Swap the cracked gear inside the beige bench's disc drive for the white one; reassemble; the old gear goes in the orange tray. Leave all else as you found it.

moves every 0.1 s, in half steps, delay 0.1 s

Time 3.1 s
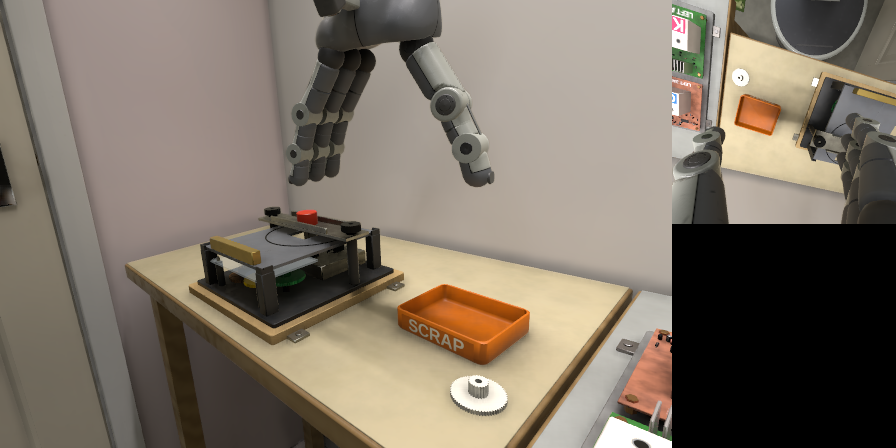C515 R511508347500600500418500558152t500408676i530590678m500590678r470590678e431407298

hold
Ri500503499r500503499
Ri500513494r500513494
Ri500520490r500520490
Ri500528482r500528482
Ri500522485r500522485
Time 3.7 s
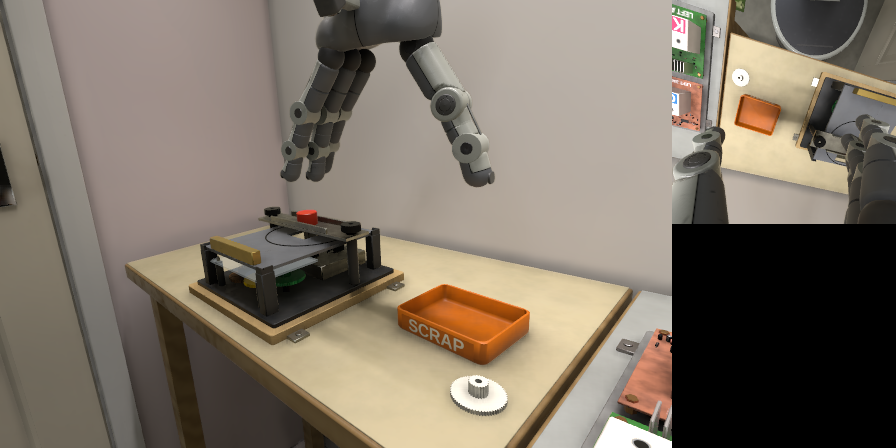C515 R511508347500600500418500558152t500408676i530609669m500590678r470609669e431407298

Ri500515489r500515489
Ri500508494r500508494
hold
Rt500501500m500499500
R495500507500510500500t500509500m500491500
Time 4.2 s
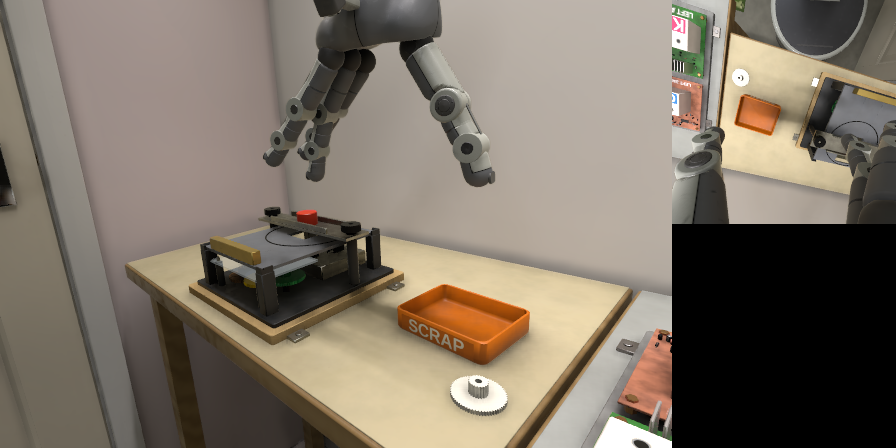C515 R511508347500600500418500558152t500407676i530624658m500590678r470624658e431407298

R487500519500524500500t500512500m500488500
R474498535500544500500t500511500m500489500
R464498551500562500500t500509499m500490499
R460498558500572500500t500508499m500489499
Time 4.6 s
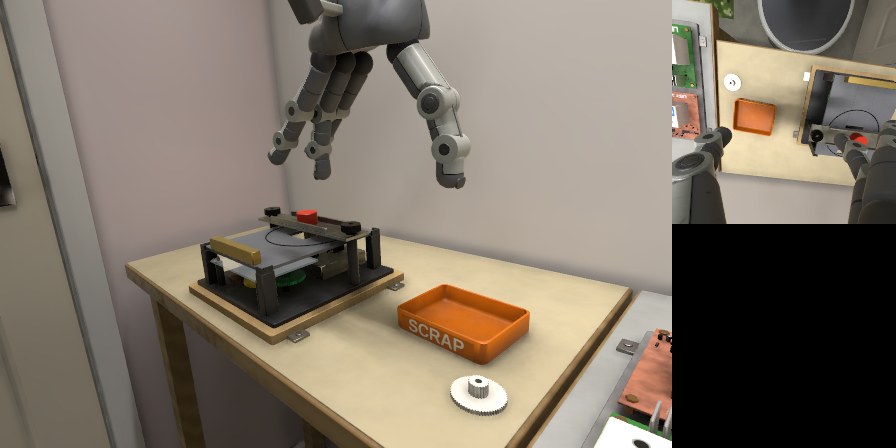C515 R507507353500600500436500577135t500419676i530623658m500577679r470623658e430407300

R459498559500576500500t500507500m500489500
R459498559500576500500t500507500m500488500
R457498559502576501500t500507500m500488500
R456498561502576501500t500508500m500488500
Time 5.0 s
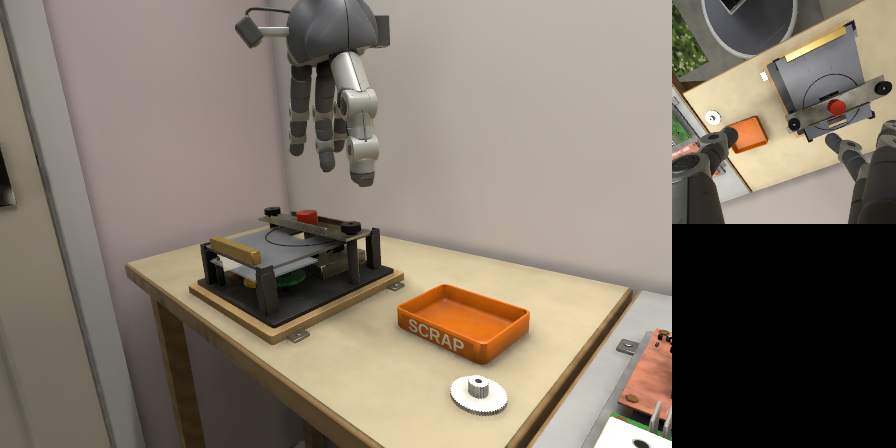C515 R498507366500600499489501599113t500427676i530623658m500564678r470623658e428407303

R459498559500576500500t500508500m500488500
R458498561500578500500t500508500m500488500
R456498561502578501500t500509500m500488500
R456496561502578501500t500509500m500488500
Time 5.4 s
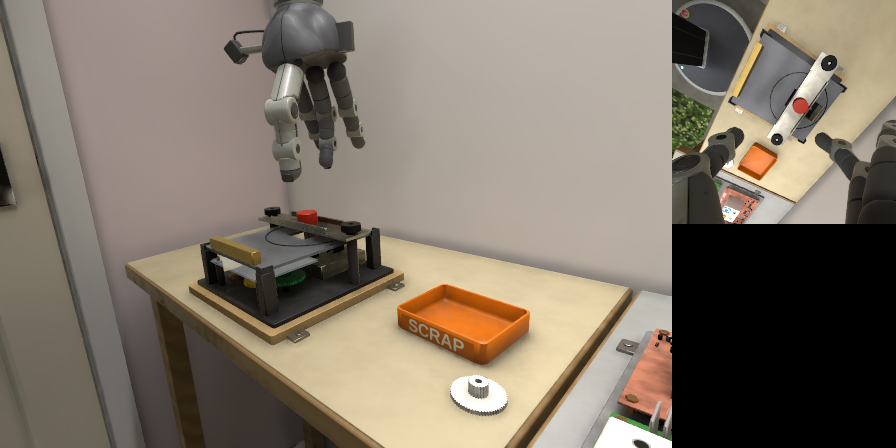C515 R489507380500600499547501588090t500436676i530623658m500549678r470623658e428408308

R456498561502580501500t500510500m500488500
R457498563502578501500t500510500m500488500
R464498551500564500500t500509500m500488500
R474500535500546500500t500511500m500488500
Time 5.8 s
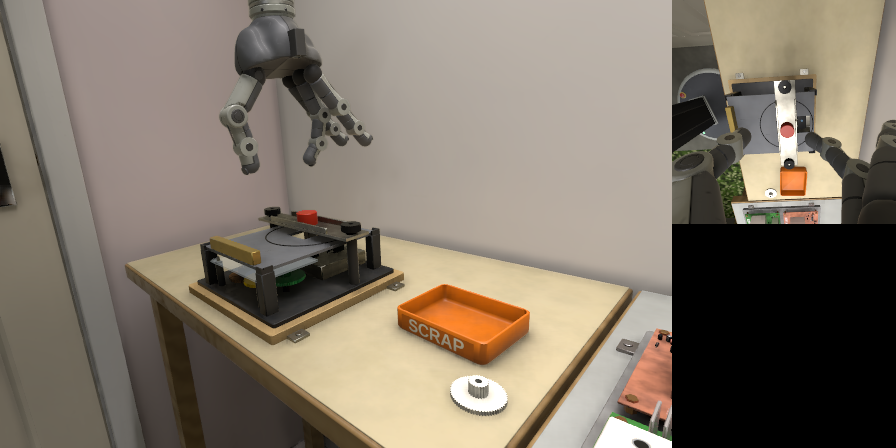C515 R479506393500600500588500547066t500446676i530623658m500536678r470623658e428410314

R487500519502526501500t500511500m500489500
R495500507502510501500t500512500m500495500
Rt500512500m500496500
Rt500513500
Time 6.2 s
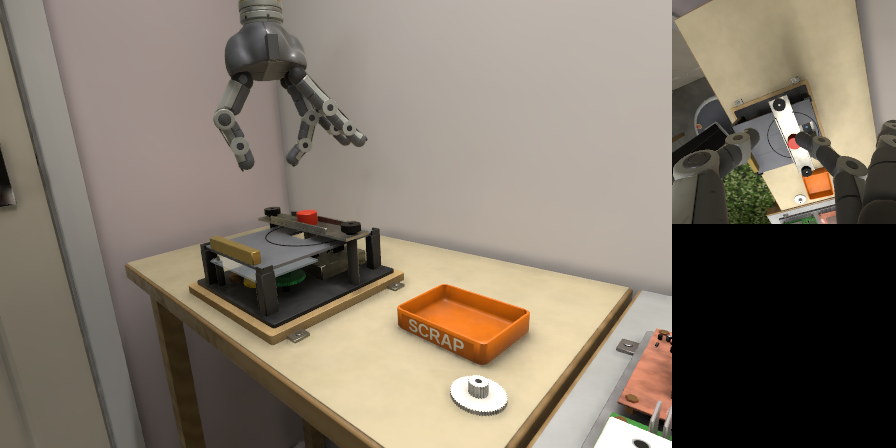C515 R477506397500600500595500530044t500458676i530623658m500525678r470623658e427410316

Rt500513499m500498500
R500500500500502500500t500513499m500495500
R500502500500518500500m500499500
R497506501500538500500t500507498i500499500m500487496r500499500
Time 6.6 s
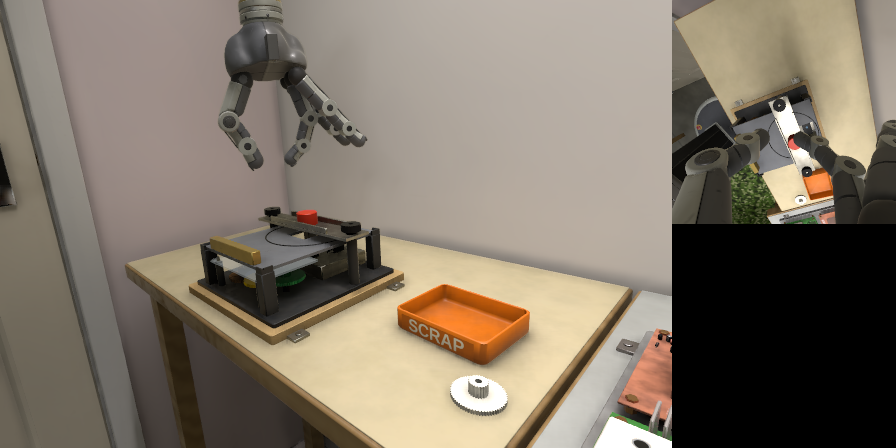C515 R477506397500600500596500528026t500472676i530623658m500521678r470623658e427410316

R494510504503560499500t500502500i500501499m500498500r500501499
R494514504503580499500t500504500i500502498r500502498
R493514506503588499500t500503501
R493516506501590498500t500504501
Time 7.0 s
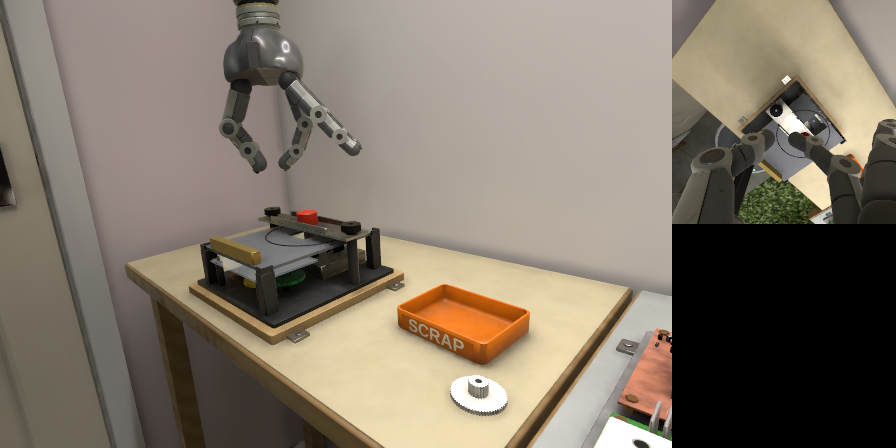C515 R476509398501600501597500478018t500476675i530621660m500518678r470621660e426410317

R492516505501590498500t500510496i500501499m500483493r500501499
R492516505501590498500t500501500i500504496m500501500r500504496
R493514506501590498500m500503501
R493514506501590496500
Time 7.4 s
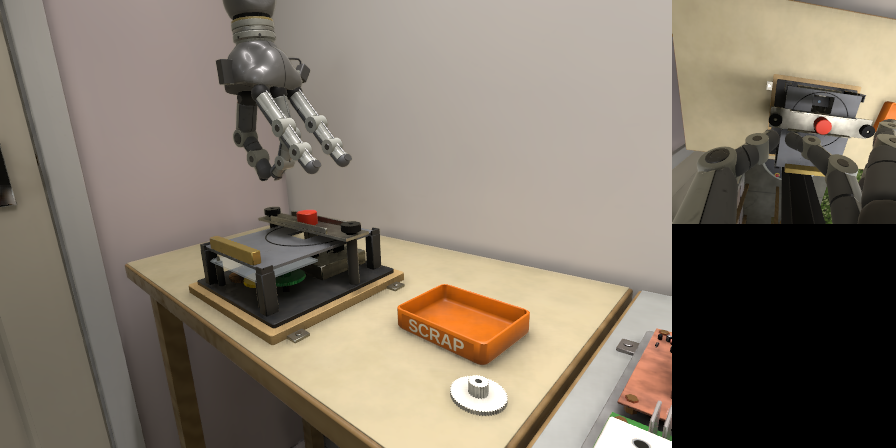C515 R474512399502600500560499420007t500482674i530621660m500512676r470621660e424411319

R493516506501590496500t500498501
R493516506501592498500
R493516506499594497500
R493514506499582497500
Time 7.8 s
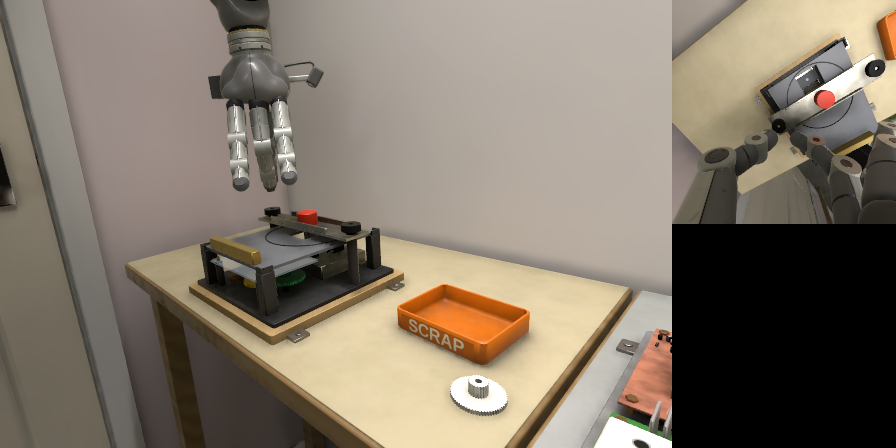C515 R472516401504600498494499400016t500479676i530621660m500519678r470621660e421412323

R496510505500562500500
R499506504500540500500
hold
R498500499
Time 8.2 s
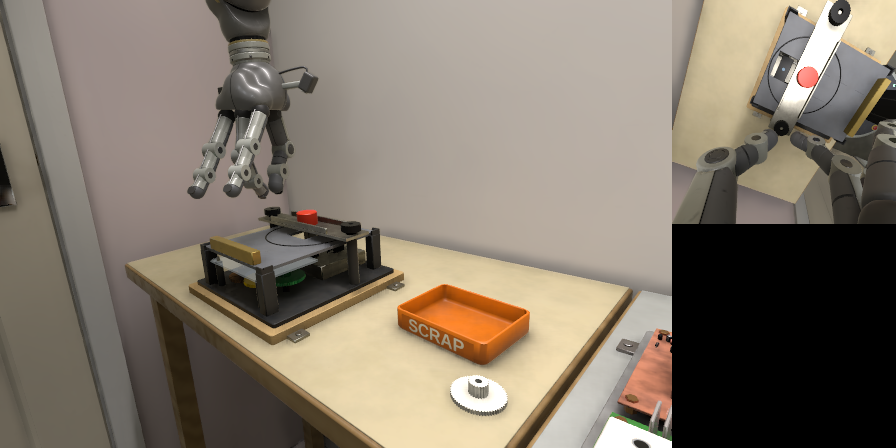C515 R472518402504600496454498411016t500479676i530621660m500519678r470621660e420413326

hold
R501500498500500500500
hold
hold
R500506500
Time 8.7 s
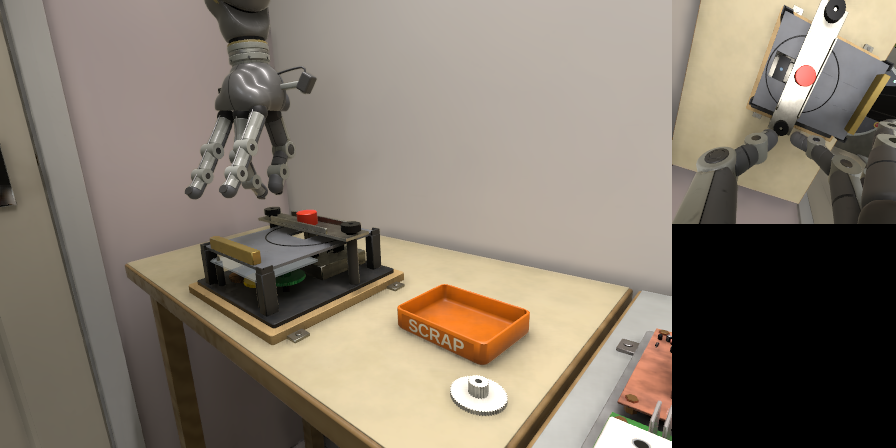C515 R472518401504600496454498411016t500479676i530621660m500519678r470621660e420413326

R500514500
R500520500
R500520500
R500516500
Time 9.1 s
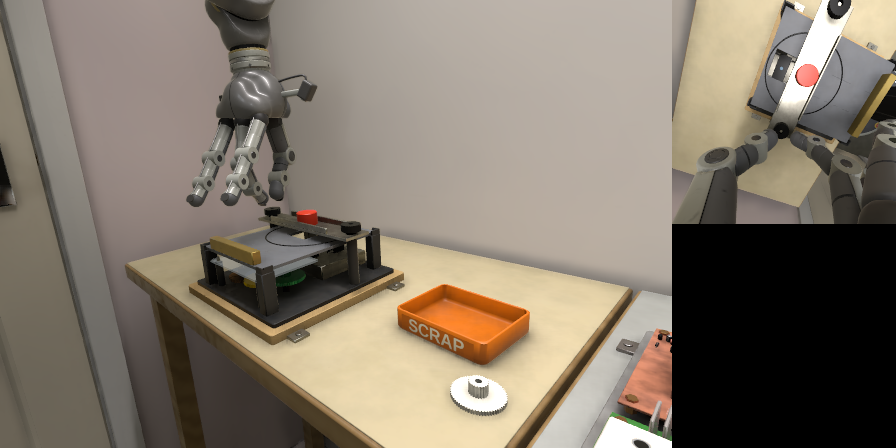C515 R472522401504600496454498411016t500479676i530621660m500519678r470621660e421414327

R500512500
R500508500
hold
hold
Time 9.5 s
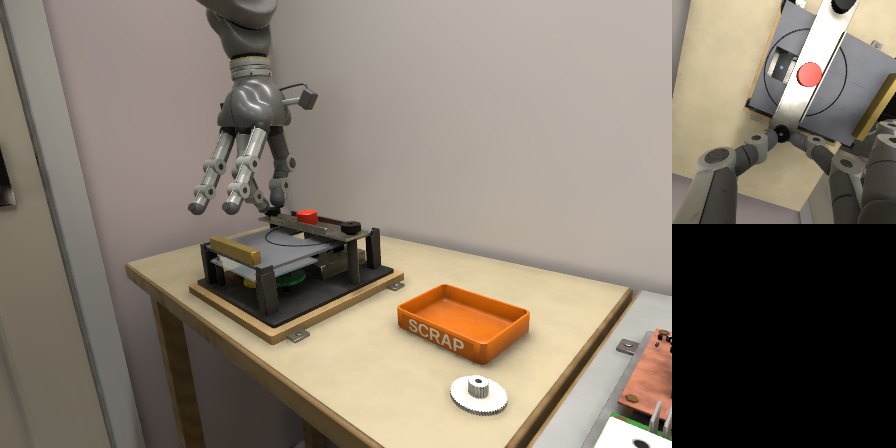C515 R472523401504600496454498411016t500479676i530621660m500519678r470621660e421414328

hold
R500500500500498500500t500505500i500504497m500495500r500504497
R500500500500496500500
R500500500500494500500m500495500
R500500500499488502500t500505500m500495500
R501500498499476502500t500505500m500495500
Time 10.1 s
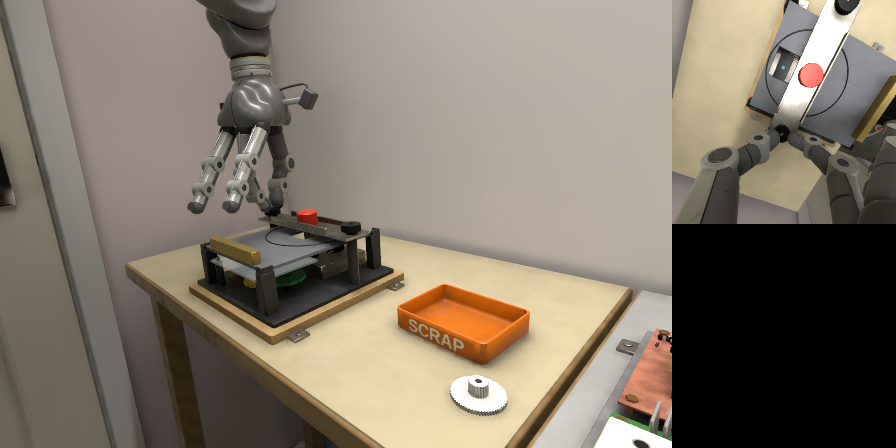C515 R472523402504600496457498409008t500483676i530624657m500514678r470624657e421414328

R501500498497460501500t500505500m500495500
R501502498497432503500t500505500m500495500
R502502501497410503500t500502499m500497499
R503502499497402503500t500504498i500496504m500493497r500496504
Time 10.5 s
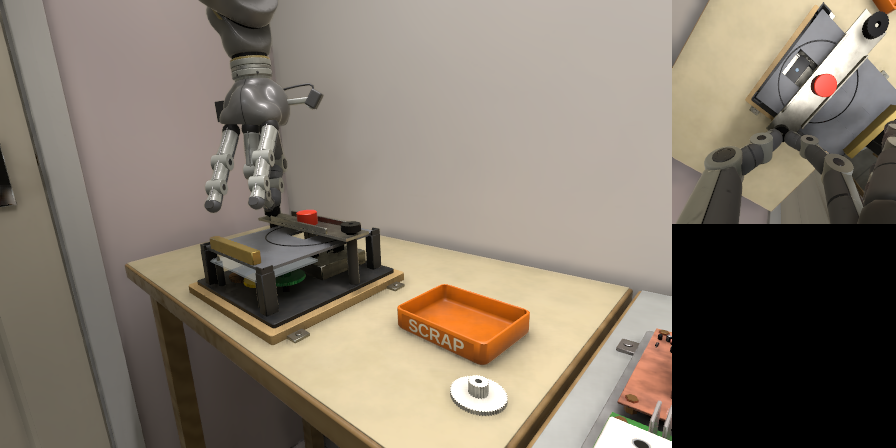C515 R472523402504600496498496400002t500486677i530625657m500511679r470625657e423414326

R503502499496400505500t500505497i500493506m500491495r500493506
R502502501496400505500i500493506r500493506
R502502501497400503500i500492506r500492506
R500502500497400503500i500492506r500492506
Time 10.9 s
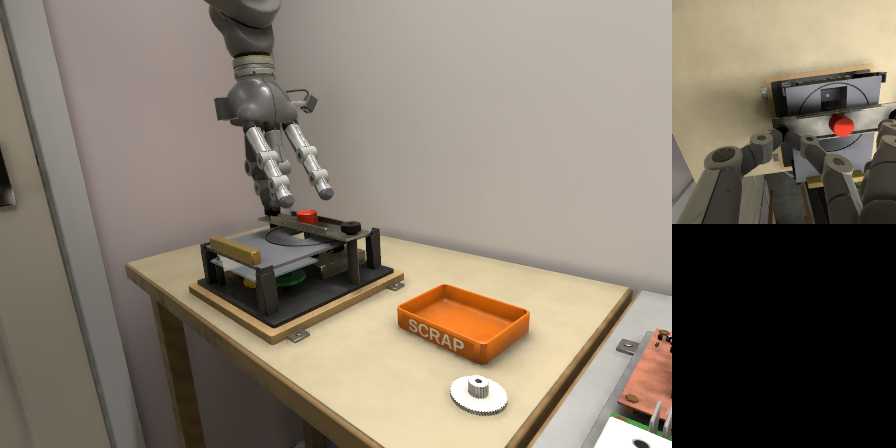C515 R473523402503600497568495427002t500486676i530619662m500511679r470619662e426414325

R500502500497400503500i500492506r500492506
R500502500495400502500i500492505r500492505
R500502500495400502500i500492505r500492505
R500502500496400505500
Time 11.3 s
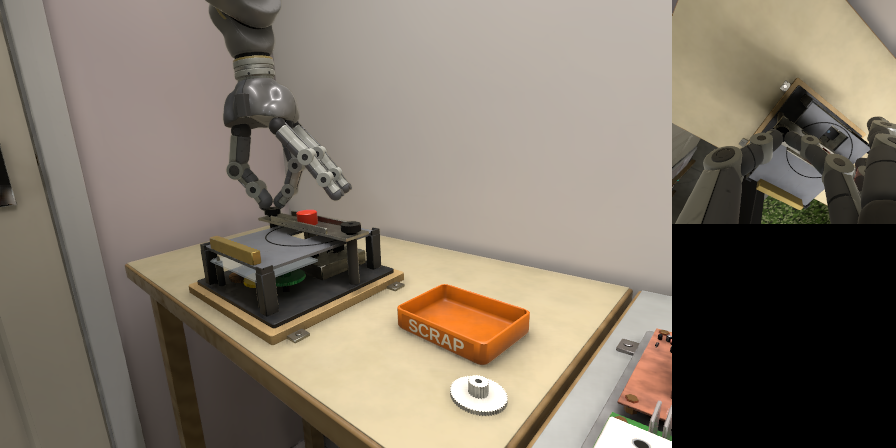C515 R473523402504600497600496496002t500486676i530609669m500511678r470609669e429414324

R500502500496400505500i500493504r500493504
R498502499497400503500
R498502499497400503500e520502492
R498500499496400505500i500496502r500496502
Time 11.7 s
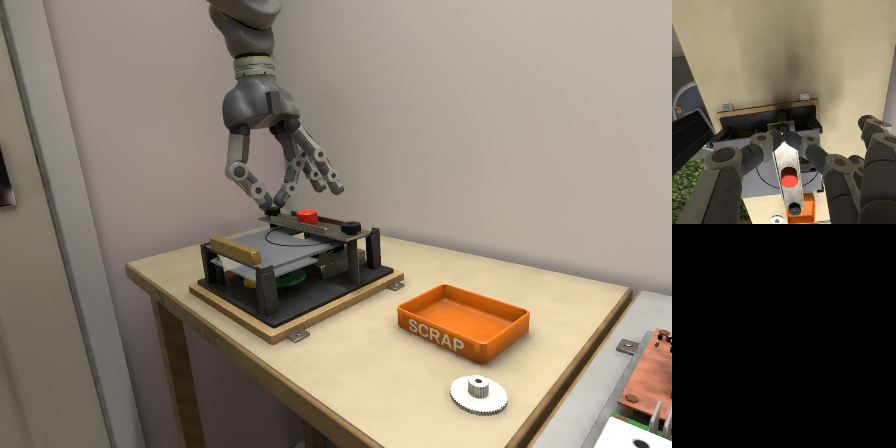C515 R472523403504600497574499567002t500486676i530602673m500512678r470602673e433414323

R498502499496400505500
R498502499497400503500
R496502499497400503500
R496502499495400502500
